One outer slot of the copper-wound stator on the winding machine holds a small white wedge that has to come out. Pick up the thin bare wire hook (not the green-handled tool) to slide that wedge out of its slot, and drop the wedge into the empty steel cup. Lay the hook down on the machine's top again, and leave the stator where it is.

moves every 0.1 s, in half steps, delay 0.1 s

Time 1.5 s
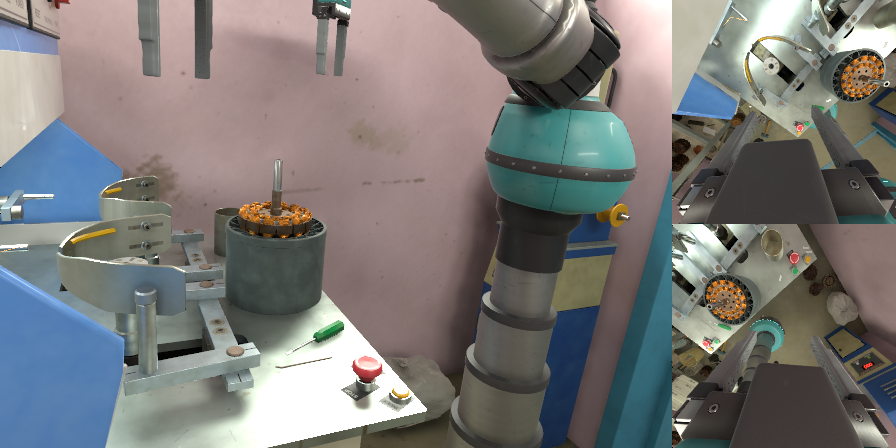C516 R497496507500600500537500593080e559449529 L453501402500600499537501593080e503459361

hold
R499504498500498500500 L504506500500498500500
R499508492500496500496 L509516500500496500491
R497516484501492502500 L520534500500490500500
R496526476501486502494 L530554500500482500490
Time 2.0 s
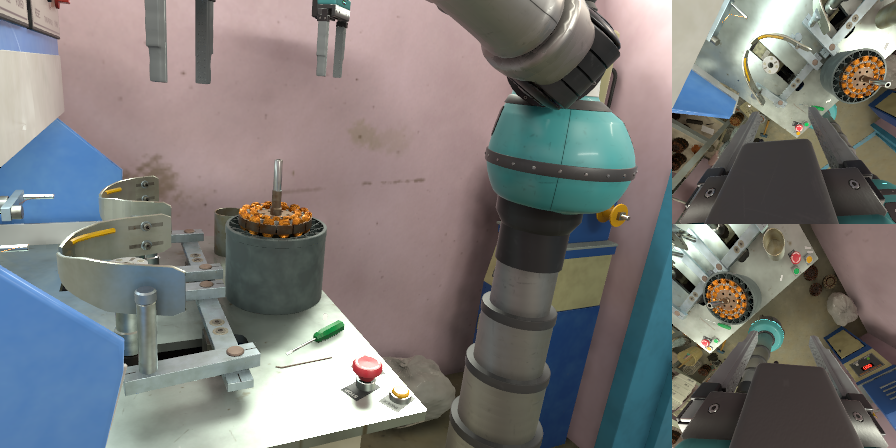C516 R497498505500600500534500594076e559449529 L456505402500600499534501594071e504461358

R496538467499480503500 L539570500500476500500
R496550456499474503495 L547582501502472499490
R493556450500472504500 L551590501502470499500
R492558449500470504494 L553590500500470500490
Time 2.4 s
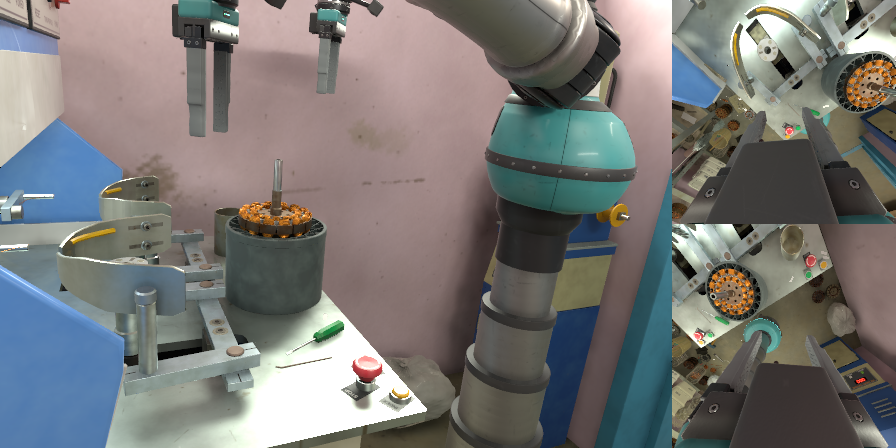C516 R496508496498600500516500599065e556453529 L465522402500600499514501599053e507469350

R492558449500470504500 L553590500500470500500e516526473
R493556450500470504495e475514489 L551590501502470499490
R493556450500470504500e474514485 L551590501502470499500
R494558448499470503496 L553592500501470497492
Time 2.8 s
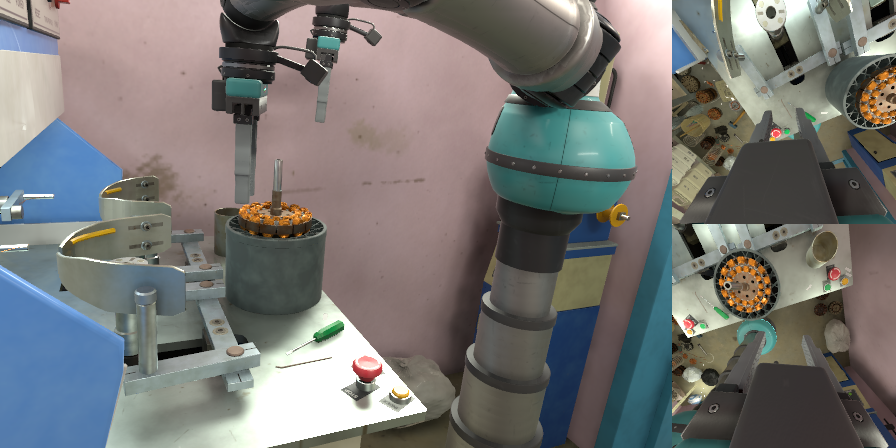C516 R494521485495600499493500600054e550456527 L477542402500600499491500600034e510475344

R494558452499472503500 L551590501501470497500
R492556458500476504500 L549590502500472500496
R490558463500480504500 L547592501500474500500
R489558470501482502500 L542590501500478500500
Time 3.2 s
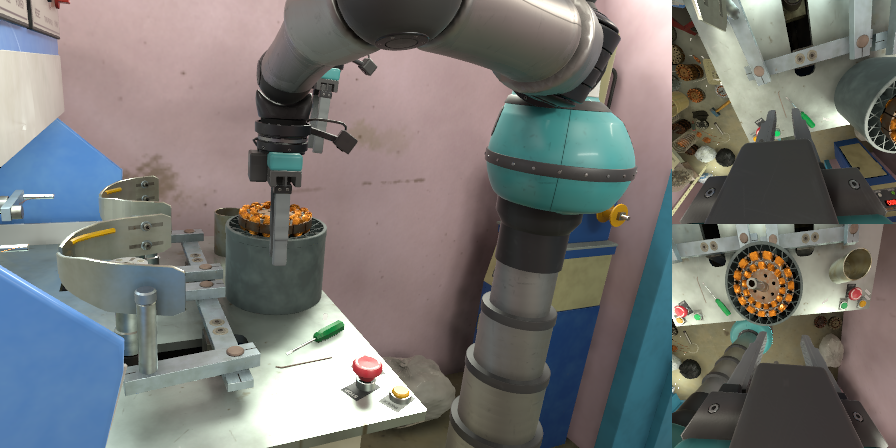C516 R493533475493600498475500597050e544462524 L488562402500600499471501596023e510482343

R489558476501486502500 L536590502500482500500
R489558481499488503500 L531590501502486499500
R491552484498490501500e484520488 L529584500502488499500
R492542488500494500500e485516487 L524574500501490502500e494540511
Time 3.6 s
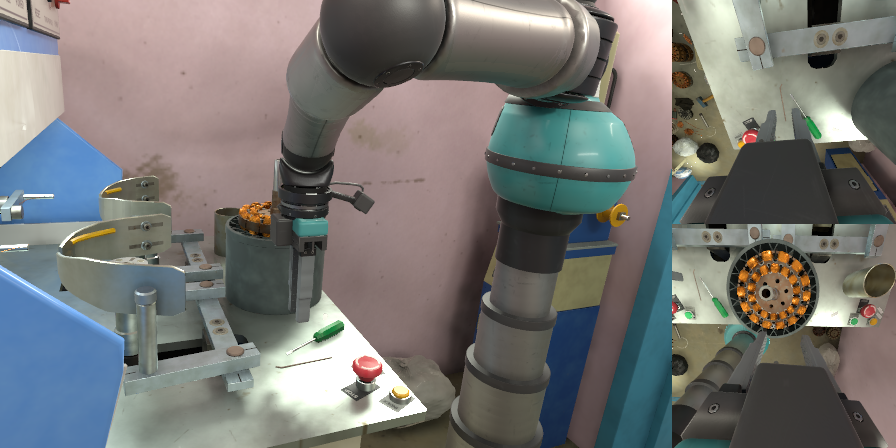C516 R491546471492600497465500594050e539468521 L495582403501600500460500591023e508489346

R494528492501496502500 L518554501501492502500e500538504
R498518495 L511534500
R499510498500498500500 L504518500500498500500
hold
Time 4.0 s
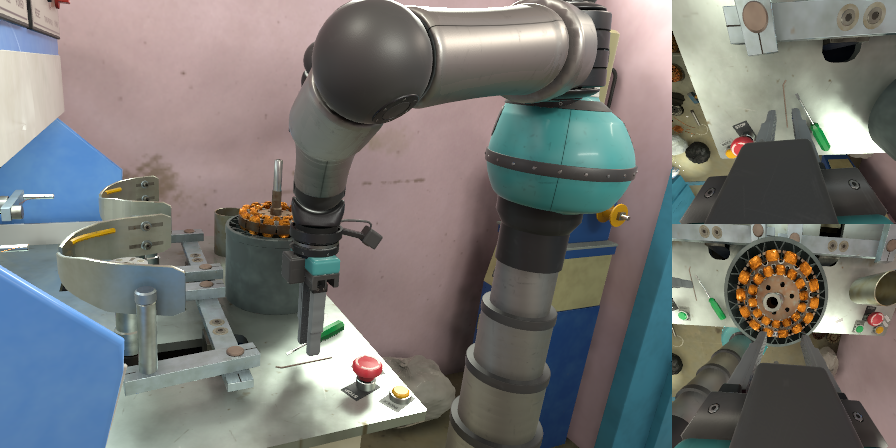C516 R490550469492600497463500593050e537471520 L498591403500600500456500590023e507494347

hold
L500502500500500500495
L499510503
L497520503500502500494
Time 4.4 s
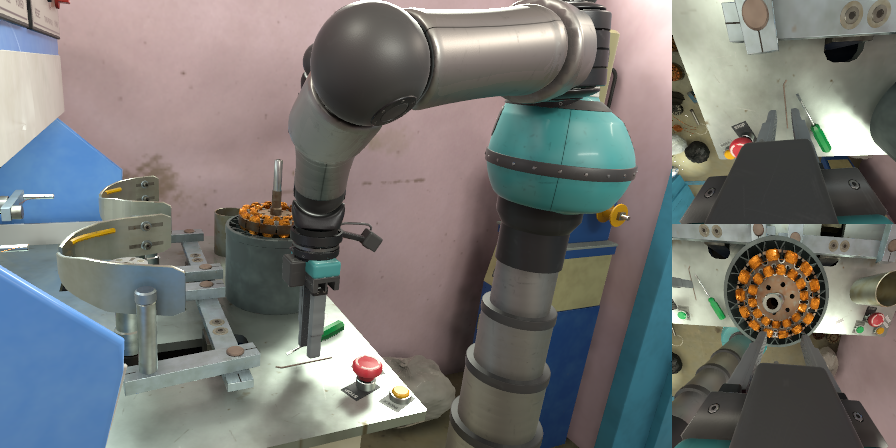C516 R490550469492600497463500593050e537471520 L498592403500600500456500590018e507495348

L497526503
L496526502
L498520501
L498514501
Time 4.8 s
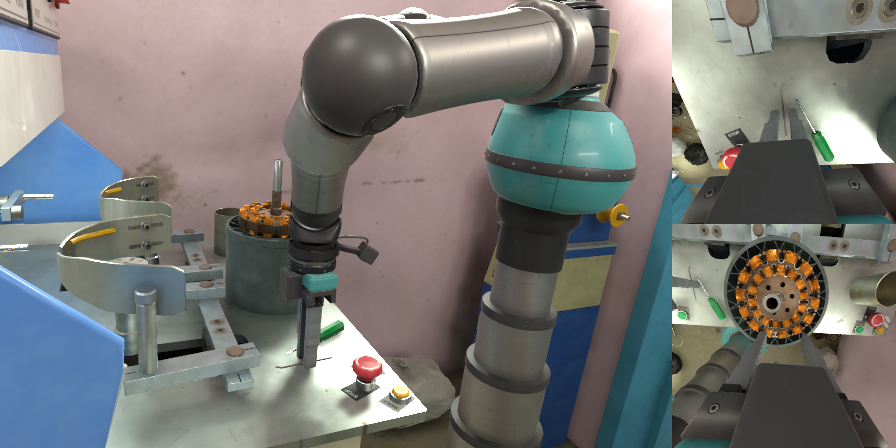C516 R490550469492600497463500593050e537471520 L497597403500600500457500590015e505497350

hold
L500508500502500499485
hold
hold
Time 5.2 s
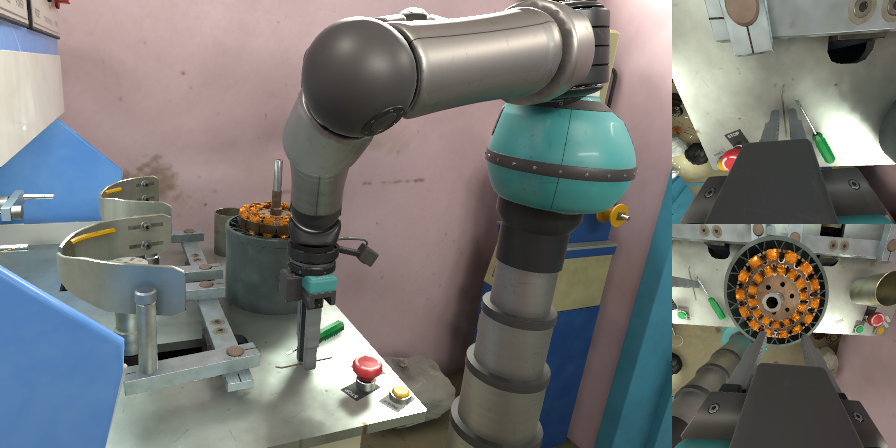C516 R490550469492600497463500593050e537471520 L497597403500600499456501590005e505497350

hold
hold
hold
R497500499
Le506512495
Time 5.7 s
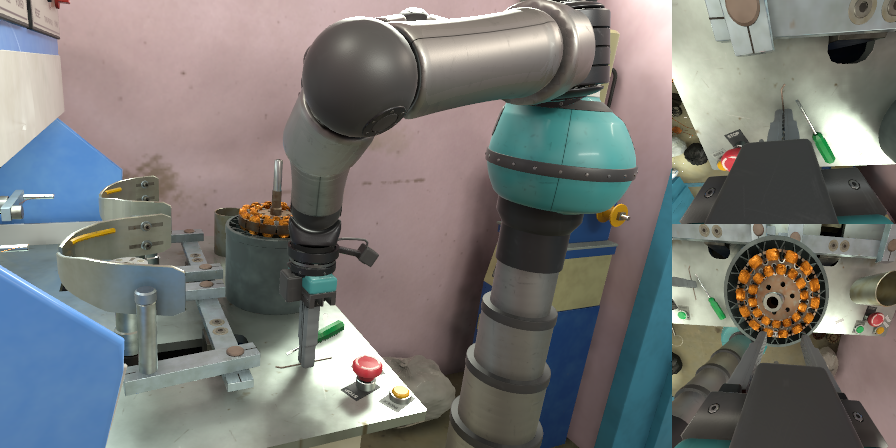C516 R490550469492600497463500593050e537471520 L497597403500600500456500590001e505497350

L499508503e515526489
Le518530487
Le519532489
Le521532488
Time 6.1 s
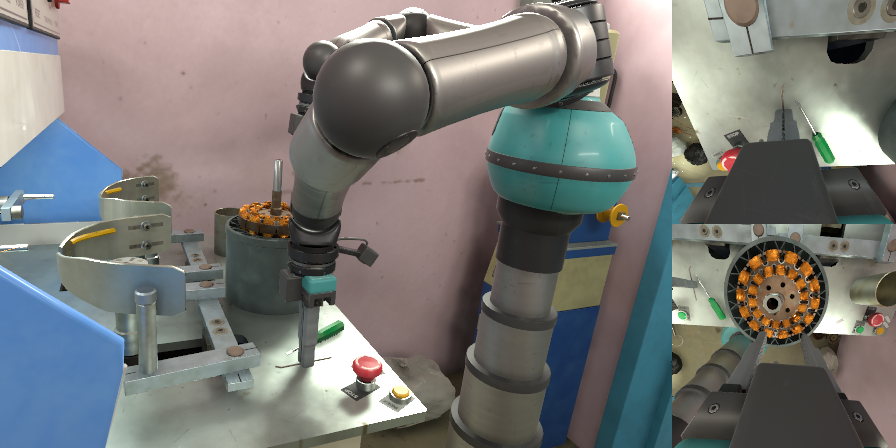C516 R490550469492600497463500593050e537471519 L497597403500600499456501590001e509502347

Le521530488
Le520530491
Le519530494
Le519528494
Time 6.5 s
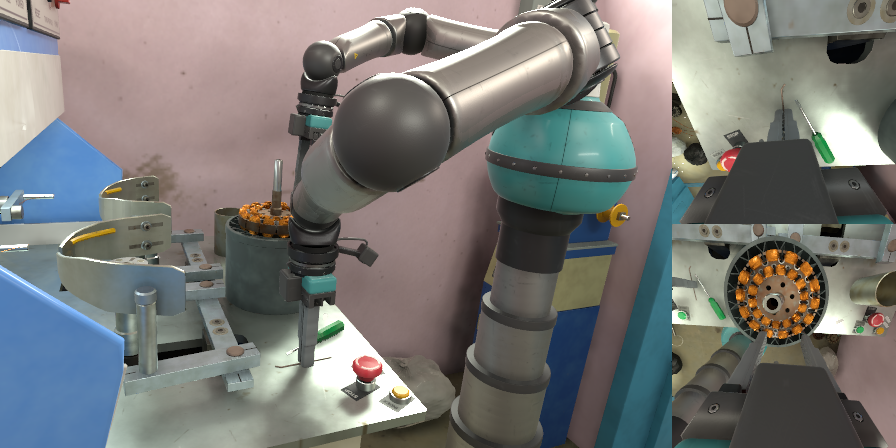C516 R490550469492600497463500593050e537471519 L497597403500600499457500590001e513508345

Le522530495
Le521530497
Le523530496
Le523532498
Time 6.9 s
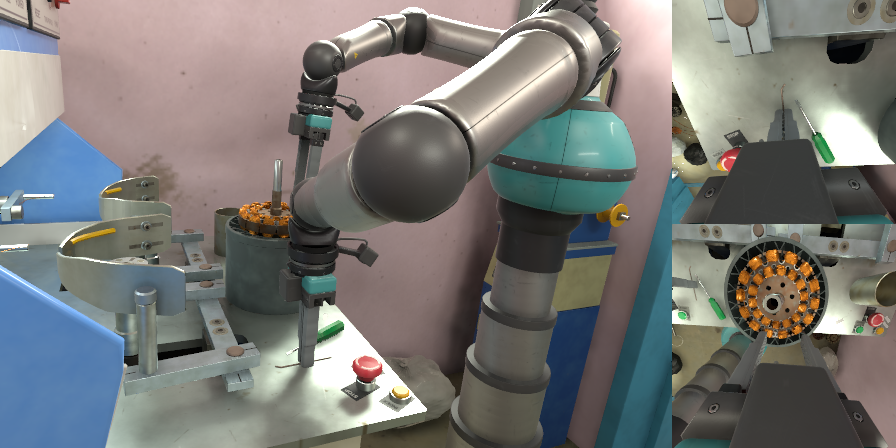C516 R490550469492600497463500593050e537471519 L497597403500600500457500590001e517514344

Le525534498
Le526534499
Le527536501
Le530538504
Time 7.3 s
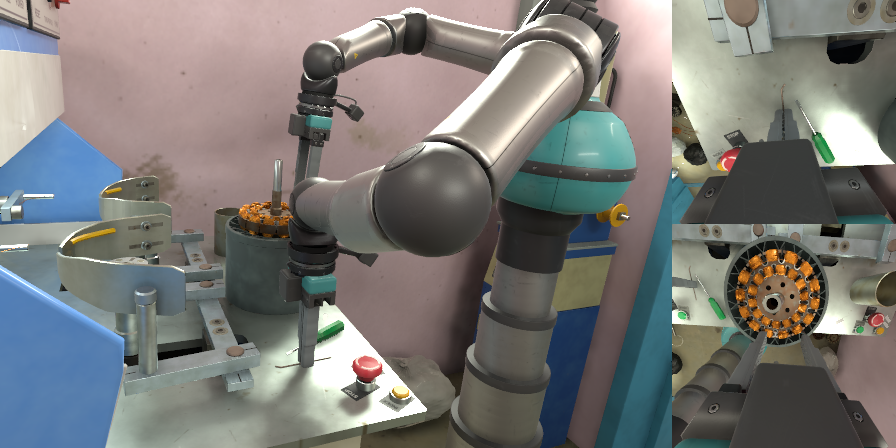C516 R490550469492600497463500593050e537471519 L497597403500600500457500590001e523521343

L500508500e533540505
Le535542509
Le538544511
Le540546515
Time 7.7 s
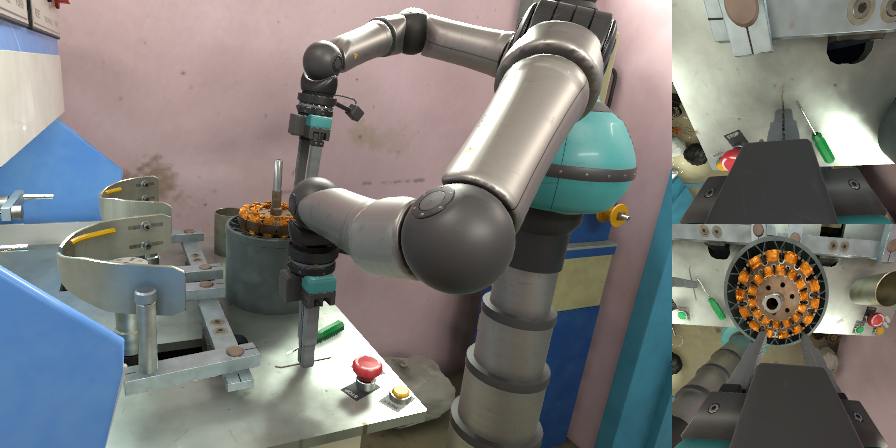C516 R490550469492600497463500593050e537471519 L497597403500600500457500590001e530529345

L500504500503498501500e533532509
L500496500507498501500e515502493
L503478501513496501500
L506456504522492499500
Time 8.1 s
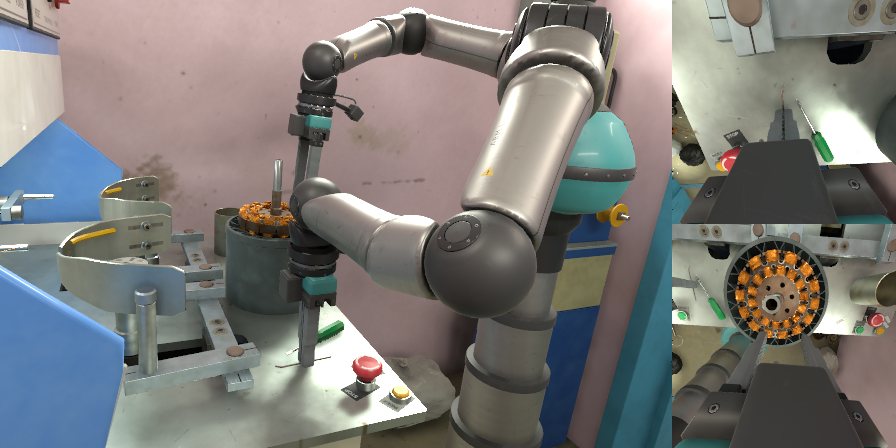C516 R489550469492600497463500593050e537471519 L497595403500600505455495589001e534531344

L509446511529490500500
L512448521533488501500
L517458532535488500500
L520468539535488500500
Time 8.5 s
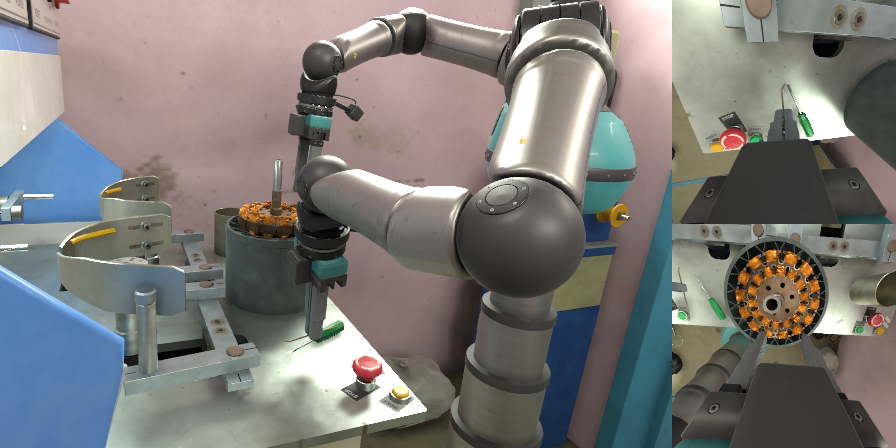C516 R489550469492600497463500593050e537471519 L500584408498596528448475581001e539521335

L520474544536488502500
L520476546536488502500
L520478546536488502500
L520478546533488501500
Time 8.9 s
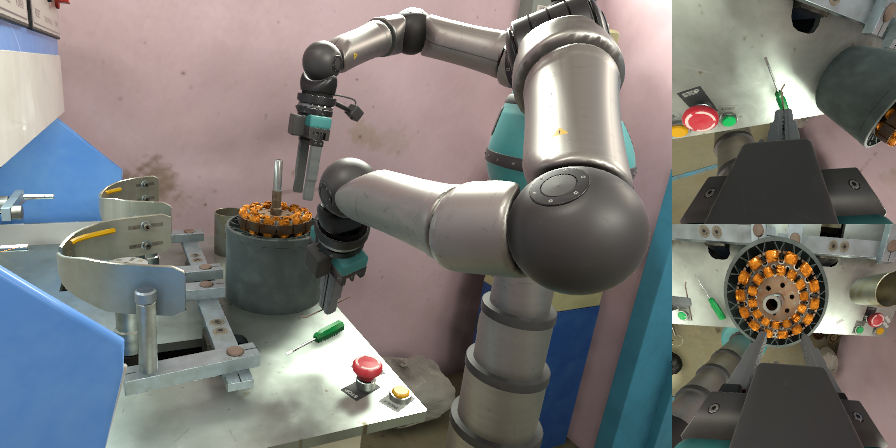C516 R489550469492600497463500593050e537471519 L505579418494585552441454567001e547520332

L520476546535488500500
L518474545536488502500
L520476544536486502500
L520476544536488502500
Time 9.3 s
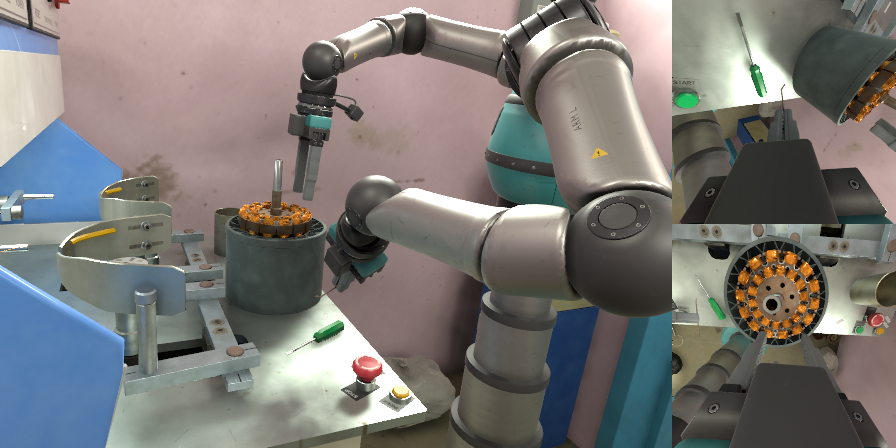C516 R489550469492600497463500593050e537471519 L509574428487568572436439546001e559524332

L520474544533488501500
L519474542533488501500
L520474544536488502500
L518474545536488502500
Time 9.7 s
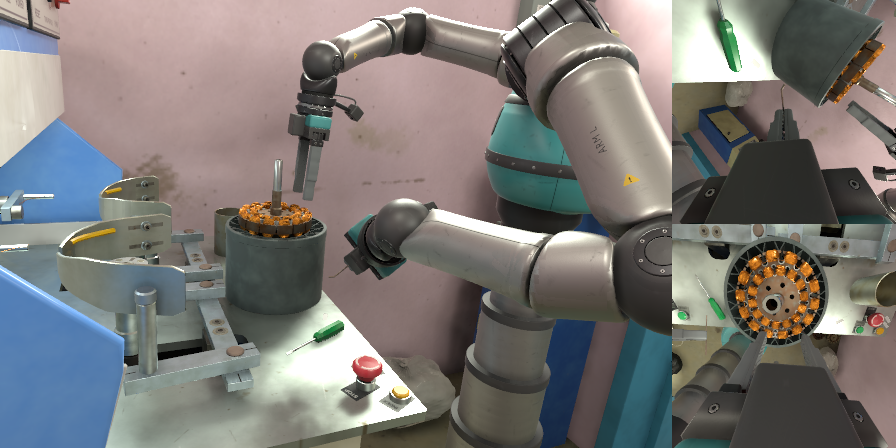C516 R489550469492600497463500593050e537471519 L514568438480547586433429523001e570529336

L515474553535488500500
L512472560533488501500
L508470571533488501500e534552557
L507470580533488501500
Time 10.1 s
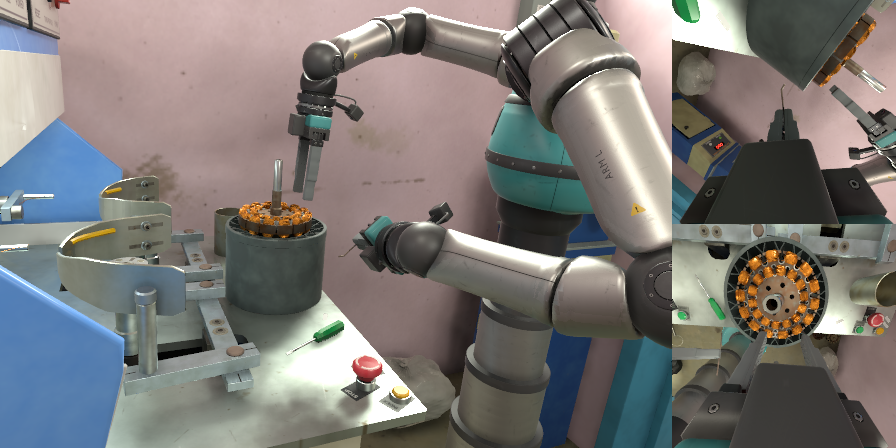C516 R489550469492600497463500593050e537471519 L516562451471523593433426498001e577537345

L504472582531490501500
L503474575527490501500
R500500500 L502478558522492499500
L502484539515496500500
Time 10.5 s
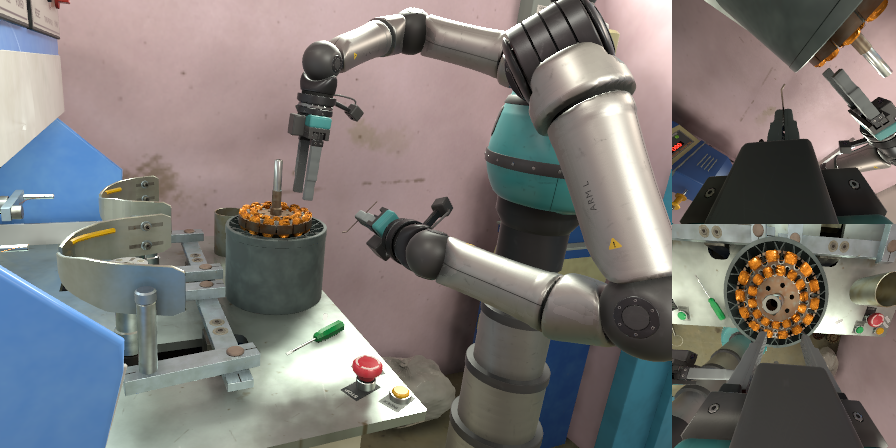C516 R489550469492600497463500593050e537471519 L517556467464504593434428477001e582547360

L502494519509498500500
L501498506
hold
hold
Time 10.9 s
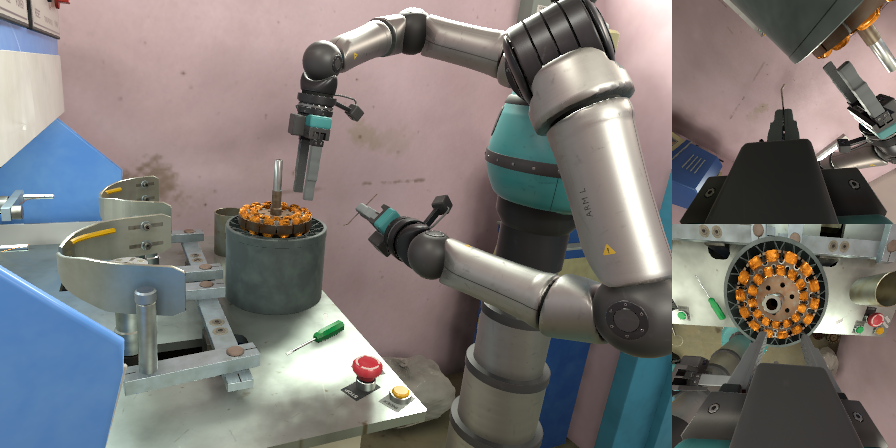C516 R490550469492600497463500593050e537471519 L517555470463500593434429474001e583548363

hold
hold
R500504500 L483498506
R501508502 L464496512
R501514502 L452494515
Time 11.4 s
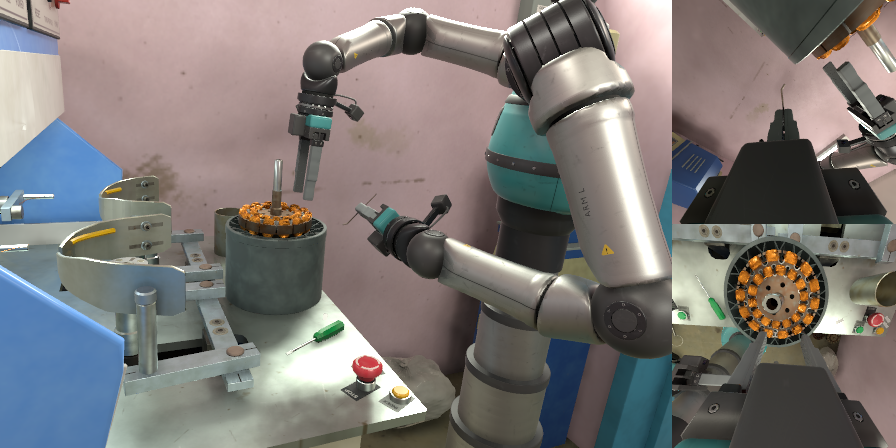C516 R490551469492600497463500593050e537471520 L515555471463500593434429474001e579550364

R502518504 L451496513
R503518503 L459502507
R501516502 L469506499
R501512502 L478508495
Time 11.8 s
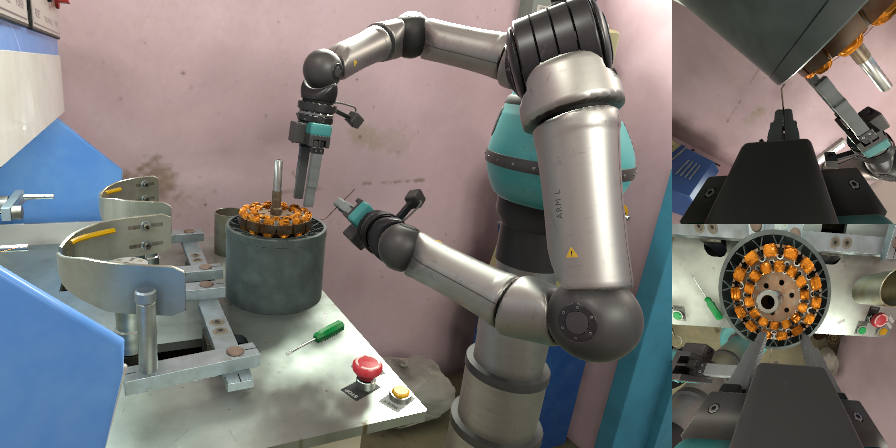C516 R490554470492600497463500593050e537473520 L505554473463500593434429474001e571553366

R500508500 L482508495
R500506500 L487508495
R500506500 L491508495
R500508500 L495508498
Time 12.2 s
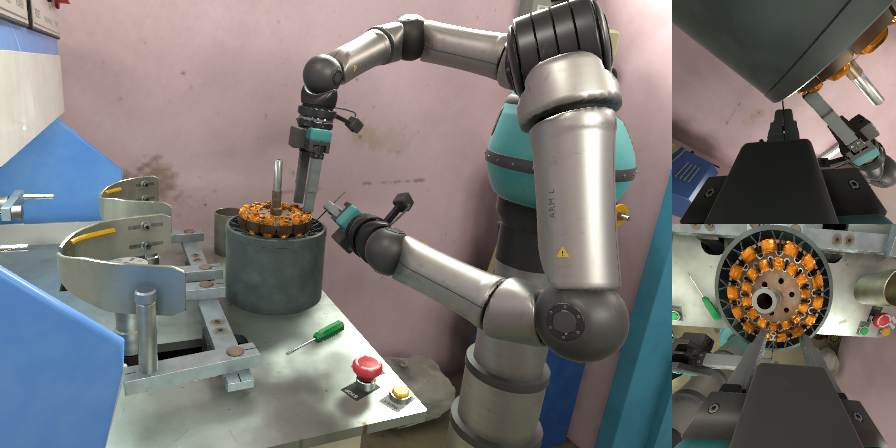C516 R490556470492600497463500593050e537474520 L502556472463500593434429474001e570553367

L496506500
L495504498
L494504496
L492504497
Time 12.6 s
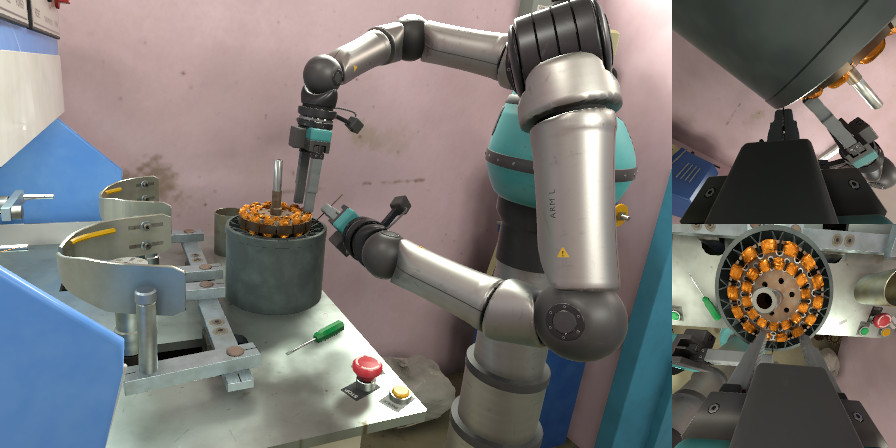C516 R490556470492600496463500593050e537474520 L501557471463500593434429474001e570553367

hold
hold
L500502500497500503500
L502500499495500509500
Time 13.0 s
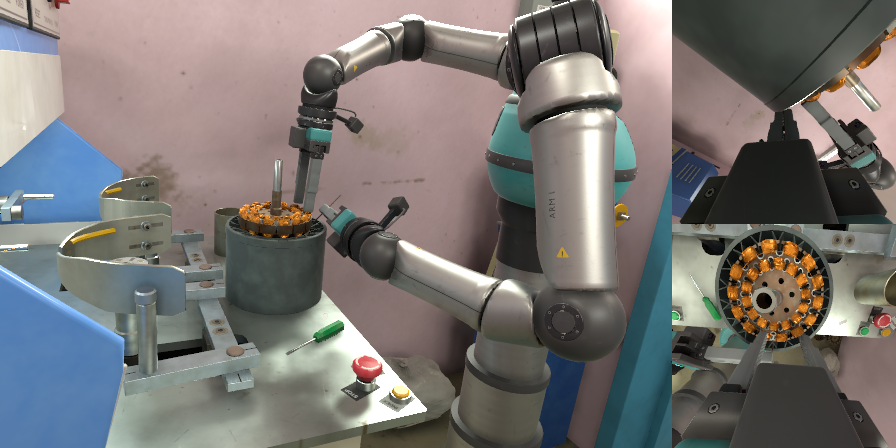C516 R490556470492600496463500593050e537474520 L500557471463500593435429474001e569553367

L504498500494500516500
L504498500491500519500
L503496501493500518500
L503492501496500515500
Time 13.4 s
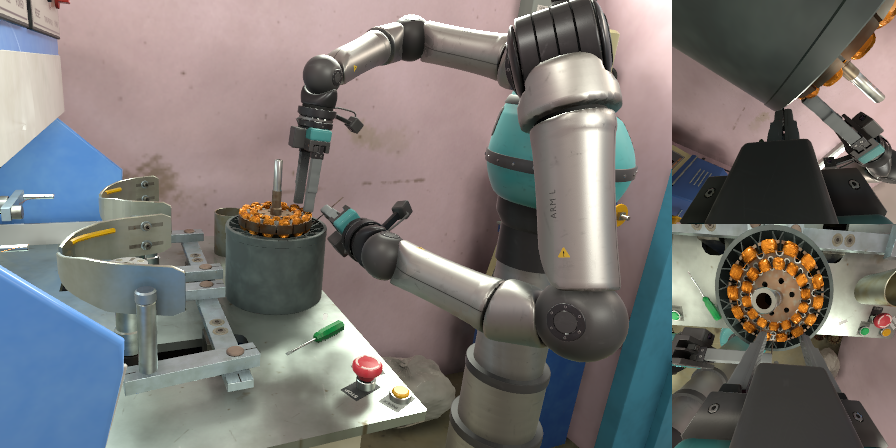C516 R490556470492600496463501593050e537474520 L501558471463501593443421479001e570553367

R500508500 L500492500498500510500
L498494501501500502500
L497494499505500491500
L495494498509498481500
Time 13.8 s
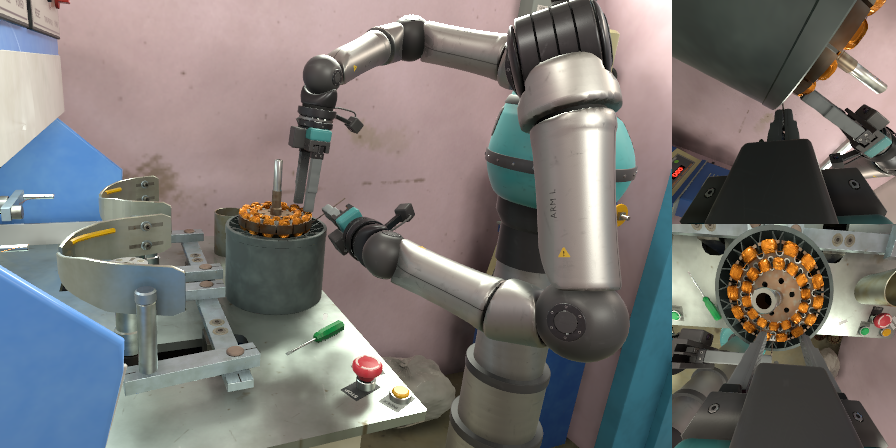C516 R490556470492600496463501593050e537474520 L501557471463501593446419479001e570553367

L495494498510500478500
L495496498510500483500
L497498499505500491500
L499500503
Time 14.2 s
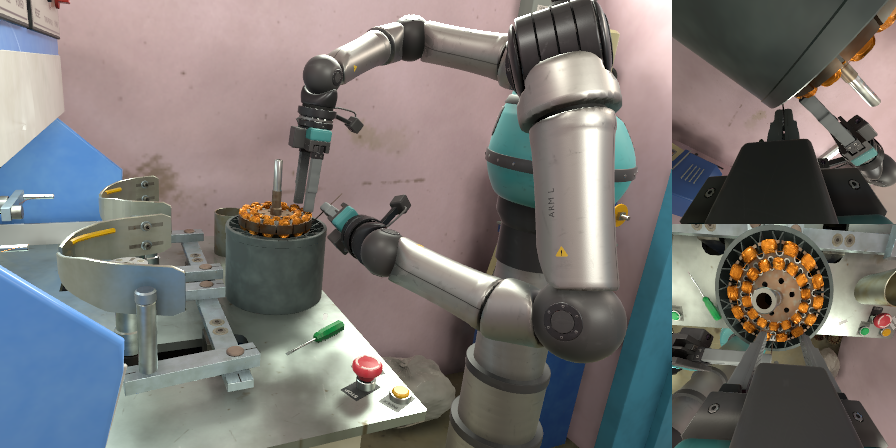C516 R490556470492600496463501593050e537474520 L500556471463500593435429474001e569553366

L499500503500500500500
L497500503
L497500503
L498500505
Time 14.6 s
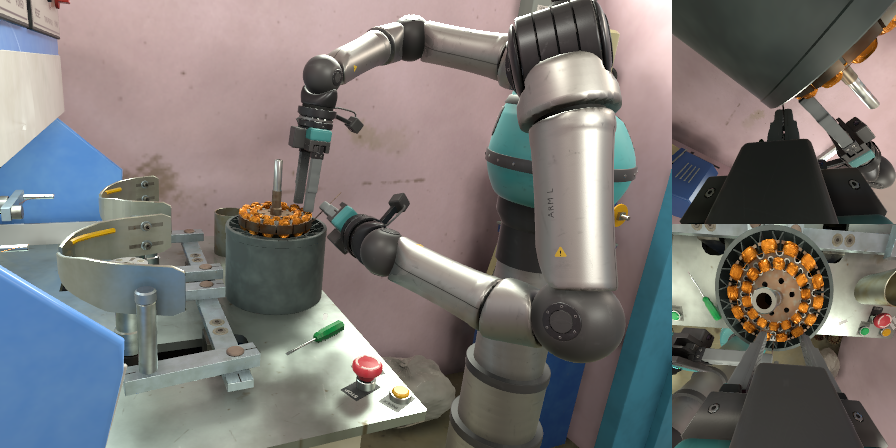C516 R490556470492600496463500593050e537474520 L500556471463500593434429474001e568553366

hold
L499500503
L500500500
L501500497
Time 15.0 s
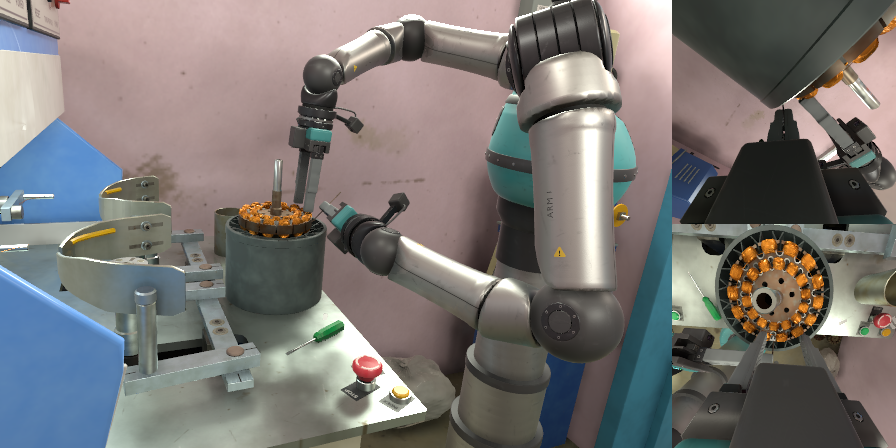C516 R490556470492600496463500593050e537474520 L500556472463500593434429474001e568553366

hold
L502500495
hold
L500500496
